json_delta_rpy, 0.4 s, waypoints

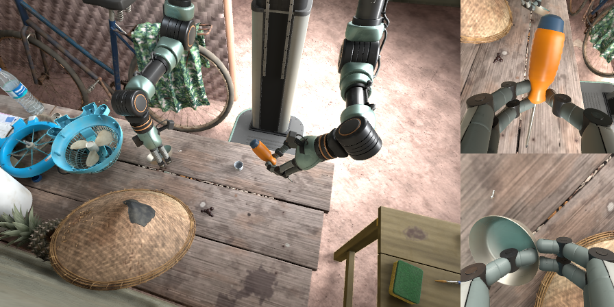R 512 -251 764, 16 19 -97, 62 74 25, 0, tips 0 -8 129, 12 6 130, -12 7 131. L 484 100 863, 0 -70 -71, -100 0 0, 11, tips 0 16 144, 12 -14 146, -12 -10 145. Camera 856 131 1497, -49 -21 -85, -28 96 -7

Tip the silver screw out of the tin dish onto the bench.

{"right": {"position": {"x": 13.3, "y": -15.6, "z": -28.6}, "rotation": {"roll": -16.8, "pitch": 13.3, "yaw": -2.0}, "thumb": {"thumb_x": 0.0, "thumb_y": 6.7, "thumb_z": -3.6}, "index": {"index_x": 0.0, "index_y": -5.4, "index_z": -3.1}, "middle": {"middle_x": 0.0, "middle_y": -7.0, "middle_z": -4.9}}, "left": {"position": {"x": 0.1, "y": 0.3, "z": 0.1}, "rotation": {"roll": -0.1, "pitch": 0.0, "yaw": 0.0}, "grip": 0.00, "thumb": {"thumb_x": 0.0, "thumb_y": -23.0, "thumb_z": -11.6}, "index": {"index_x": 0.0, "index_y": 22.4, "index_z": -11.2}, "middle": {"middle_x": 0.0, "middle_y": 10.7, "middle_z": -4.7}}}
